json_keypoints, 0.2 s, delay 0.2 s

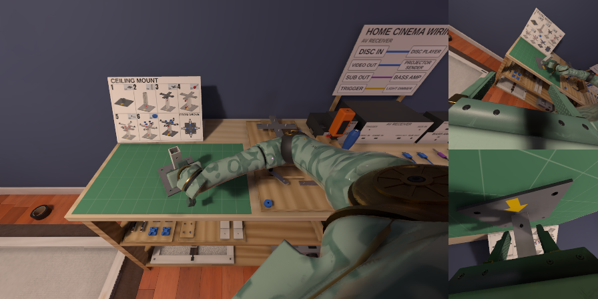R 567 -188 48, 81 -12 -58, 15 99 1, 54. L 292 367 317, 67 -56 -49, -47 -83 32, 110. Base. Head -40 43. Camera 140 -53 532, 57 -47 -68, -64 -77 0
{"right": {"points": [470.5, -174.0, 117.4, 562.0, -224.3, 47.8, 572.8, -151.5, 48.3]}, "left": {"points": [211.8, 434.6, 375.1, 261.9, 313.3, 337.5, 322.3, 420.7, 296.2]}, "base": [0.0, 0.0, 0.000], "head": [-0.689, 0.743]}

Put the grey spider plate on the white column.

{"right": {"points": [430.3, -210.5, 146.7, 517.2, -259.7, 70.2, 519.6, -185.1, 62.0]}, "left": {"points": [211.5, 434.5, 375.2, 261.6, 313.3, 337.6, 322.0, 420.7, 296.3]}}
